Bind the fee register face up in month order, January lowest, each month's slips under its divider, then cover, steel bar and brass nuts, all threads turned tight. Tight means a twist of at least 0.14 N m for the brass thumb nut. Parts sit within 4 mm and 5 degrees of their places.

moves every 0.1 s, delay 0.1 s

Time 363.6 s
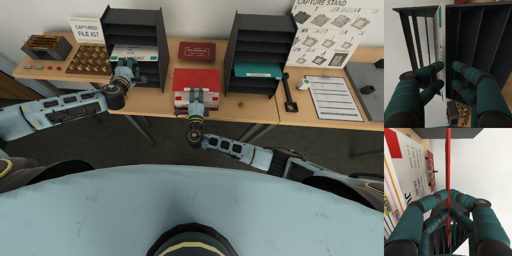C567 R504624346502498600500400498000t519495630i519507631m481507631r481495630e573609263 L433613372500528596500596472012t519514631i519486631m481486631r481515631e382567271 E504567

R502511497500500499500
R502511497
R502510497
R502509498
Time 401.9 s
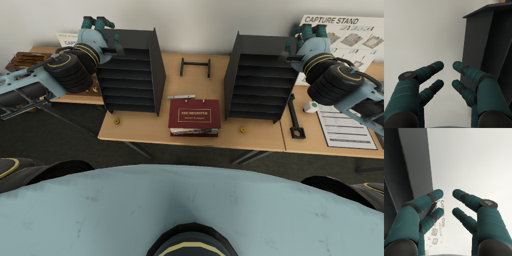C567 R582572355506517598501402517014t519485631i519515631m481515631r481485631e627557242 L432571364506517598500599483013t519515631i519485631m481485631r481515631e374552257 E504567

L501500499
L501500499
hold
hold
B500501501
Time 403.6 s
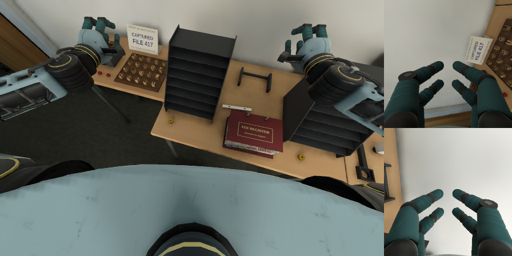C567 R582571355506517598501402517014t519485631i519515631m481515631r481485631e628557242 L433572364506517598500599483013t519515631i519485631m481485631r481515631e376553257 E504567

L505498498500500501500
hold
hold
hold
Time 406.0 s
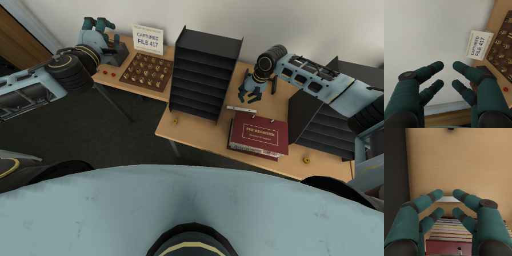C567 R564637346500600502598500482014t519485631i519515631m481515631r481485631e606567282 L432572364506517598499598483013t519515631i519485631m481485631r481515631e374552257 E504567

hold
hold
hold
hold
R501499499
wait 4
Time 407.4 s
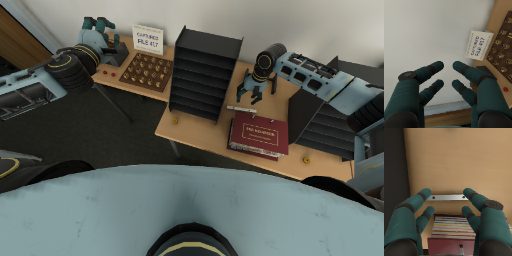C567 R564636346500600500598500481068t519456636i519541636m481541636r481459636e605566283 L432572364506517598499598483013t519515631i519485631m481485631r481515631e374552257 E504567

Ri500518496m500518496
Rm500508498
Rr500497499
Rt500505500i500494500m500495500r500506500
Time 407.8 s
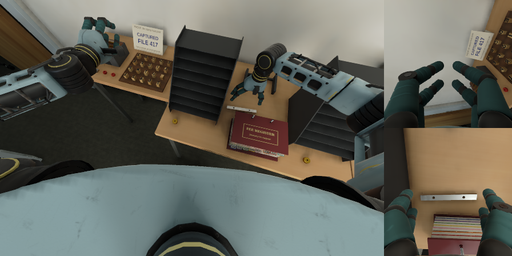C567 R564636346500600500598500481112t519435631i519565631m481565632r481435631e605566283 L432572364506517598499598483013t519515631i519485631m481485631r481515631e374552257 E504567

R500495499t500512500i500488500m500488500r500512500
R500491499t500512500r500512500
R501496499t500511499i500490499m500490499r500511499
R501507499t500511499i500490499m500490499r500511499
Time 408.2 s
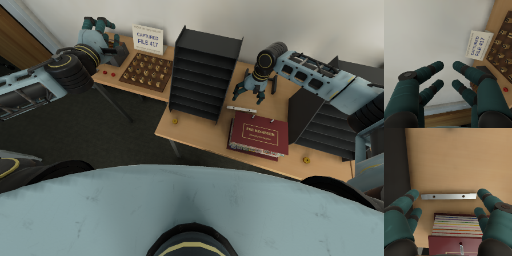C567 R564634346500600500598500482093t519446631i519555632m481555632r481445631e606566283 L432572364506517598499598483013t519515631i519485631m481485631r481515631e374552257 E504567

R501523499t500512494i500489498m500490499r500511496
R500533499t500513488i500488491m500489493r500512489
R500532498t500517483i500486486m500487487r500517483
R501523499t500514485i500484483m500483482r500515484
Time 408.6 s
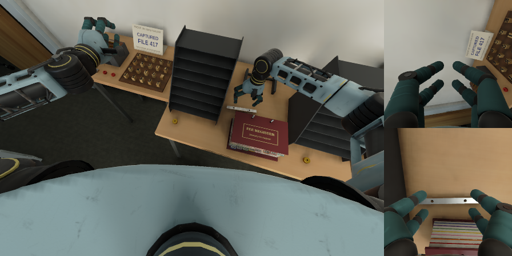C567 R564642346500600500598500482065t519461623i519542627m481543629r481459626e604568283 L432572364506517598499598483013t519515631i519485631m481485631r481515631e374552257 E504567

R501512499t500510489i500487486m500486485r500512487
Rt500509494i500490490m500490489r500509492
Rt500509497i500491494m500491493r500509495
Rt500511499i500491497m500492496r500510498
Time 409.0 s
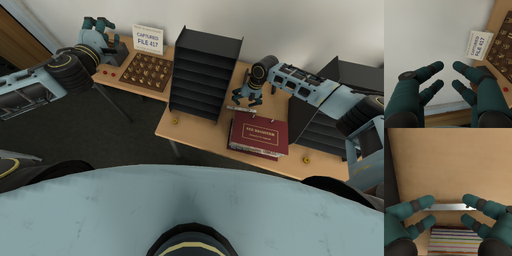C567 R564647346500600500598500482035t519476610i519527612m481527612r481474611e603571283 L432572364506517598499598483013t519515631i519485631m481485631r481515631e374552257 E504567

Rt500505500i500490498m500491498r500510499
Rt500505500i500494499m500494499r500506499
Ri500494500m500495500r500505500
Ri500496500m500495500r500503500
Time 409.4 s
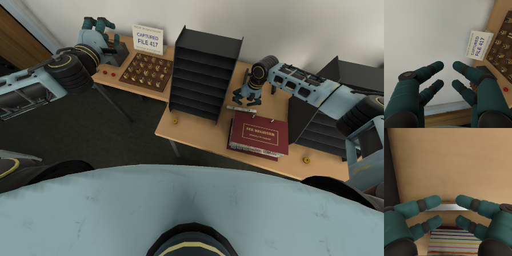C567 R565647346500600500598500482017t519484609i519518609m481519609r481483609e603571283 L432572364506517598499598483013t519515631i519485631m481485631r481515631e374552257 E504567

Rt500502498i500497498m500497498r500504498
R499501497t500501500i500499500m500499500r500501500
R498504494i500499500m500498500
R498509489500499501500m500499501
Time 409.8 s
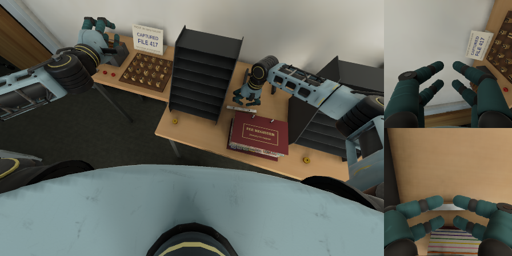C567 R564647346500600500598500481012t519486608i519514609m481515608r481486608e603571283 L432572364506517598499598483013t519515631i519485631m481485631r481515631e374552257 E504567

R497514484
R497517484
R498517488
R499514494
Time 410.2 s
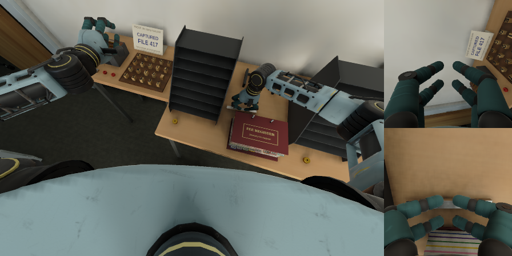C567 R563652341499600500598501482012t519486609i519514609m481514609r481486609e604573281 L432572364506517598499598483013t519515631i519485631m481485631r481515631e374552257 E504567

R500512497
R501508501
R501504504
R502501508
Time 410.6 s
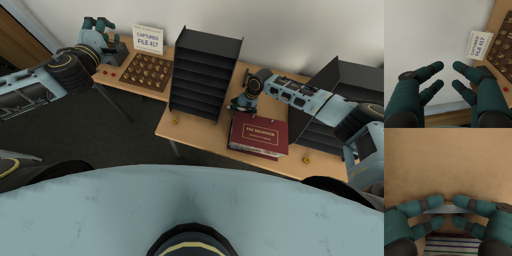C567 R563656341499600500598501482012t519486609i519514609m481514609r481486609e604575281 L432572364506517598499598483013t519515631i519485631m481485631r481515631e374552257 E504567

R502499512
R503499513e491498510
R502499512
R502496508
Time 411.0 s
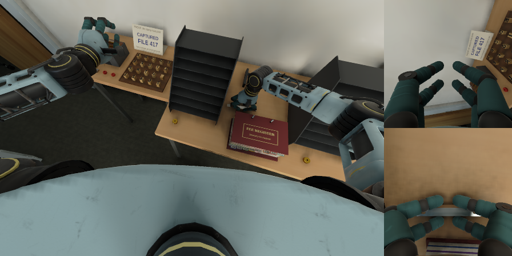C567 R564656345499600500598501482012t519486609i519514609m481514609r481486609e601575283 L432572364506517598499598483013t519515631i519485631m481485631r481515631e374552257 E504567

R501490504t500499500i500501500m500501500r500499500
R502485501500498500500t500494500i500506500m500506500r500494500
R503483498500494500500
R505483497500487500500t500495500
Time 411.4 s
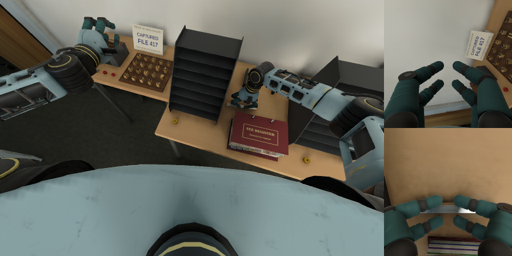C567 R564653347499600500599501484017t519483609i519516609m481517609r481484609e601573284 L432572364506517598499598483013t519515631i519485631m481485631r481515631e374552257 E504567

R507484495500480500500
R506488496500471500500
R505493497500464500500
R502496498500457500500
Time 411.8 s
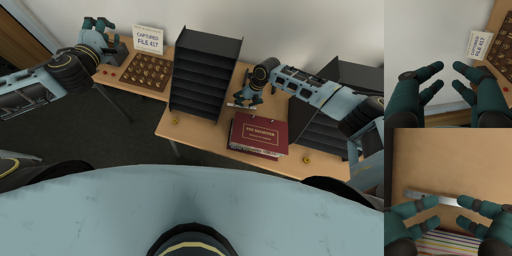C567 R566648346499600500600501510024t519480609i519520609m481520609r481480609e604571283 L432572364506517598499598483013t519515631i519485631m481485631r481515631e374552257 E504567

R501498499500450500500e500494503
R500498499500447500500
R500498499500446500500
R500498499500450500500
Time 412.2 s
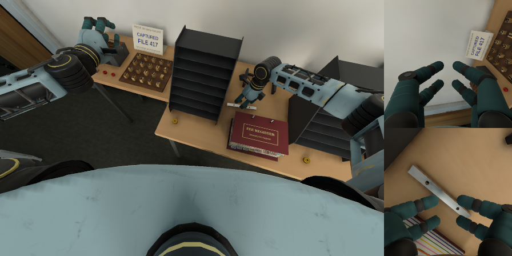C567 R567647345500600500577500564024t519480609i519520609m481520609r481480609e604569283 L432572364506517598499598483013t519515631i519485631m481485631r481515631e374552257 E504567

R501498499500455500500
R501499499500463500500
R500499499500470500500
R500499499500479500500
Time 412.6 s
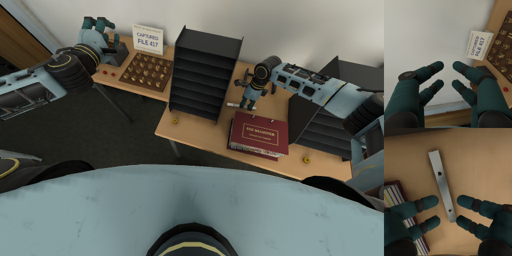C567 R567647345500600500535501594024t519480609i519520609m481520609r481480609e605568283 L432571364506517598499598483013t519515631i519485631m481485631r481515631e374552257 E504567

R500499499500486500500
R500499499500492500500
hold
hold
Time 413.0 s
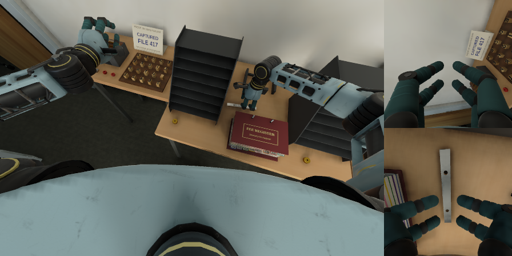C567 R567647345500600499518501598024t519480609i519520609m481520609r481480609e604568283 L432572364506517598499598483013t519515631i519485631m481485631r481515631e374552257 E504567

hold
R500506499501499500500
R500512498e498502500
R501518497e496504502
R501519498
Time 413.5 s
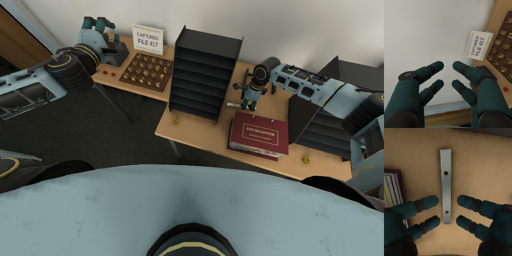C567 R566649345500600500517500599024t519480609i519520609m481520609r481480609e604569283 L432572364506517598499598483013t519515631i519485631m481485631r481515631e374552257 E504567

R500518498
R500514499
R500509498
hold
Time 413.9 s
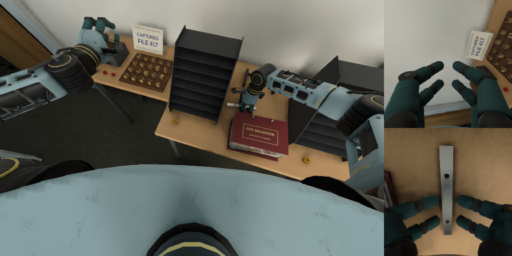C567 R567655345500600500517500599024t519480609i519520609m481520609r481480609e603571284 L432572364506517598499598483013t519515631i519485631m481485631r481515631e374552257 E504567

hold
Rt500505500i500495500m500495500r500505500
hold
Rt500505500i500495500m500495500r500505500
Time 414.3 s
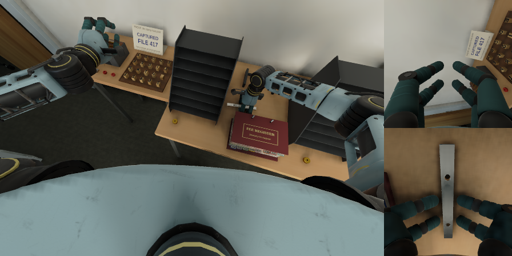C567 R567656345500600500517500599023t519481609i519519609m481520609r481481609e602571284 L432572364506517598499598483013t519515631i519485631m481485631r481515631e374552257 E504567

Rt500505500i500495500m500495500r500505500
Rt500505500i500495500m500495500r500505500
Rt500501500i500495500m500495500r500505500
Rt500502498i500498498m500498498r500502498
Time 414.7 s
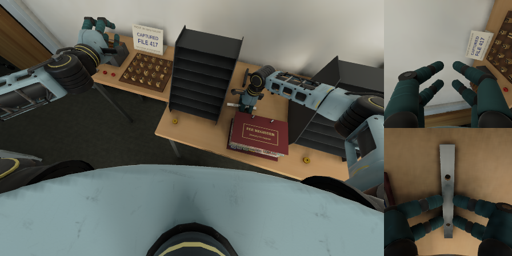C567 R567656345500600500517500599011t519487610i519514609m481514609r481487609e602571284 L432572364506517598499598483013t519515631i519485631m481485631r481515631e374552257 E504567

Rt500503498i500496497m500496497r500503497
Ri500497497m500497497
Rr500503498
Rt500502499i500497498m500497498r500503498
Rt500503499i500496498m500496498r500504498
Rr500505498
Rt500503498i500495497m500495497r500505497
Rt500504498i500494497m500494497r500506497
Ri500493496m500493496r500506496
R501500500
R501497499t500505497i500492495m500492495r500508495
R501491499
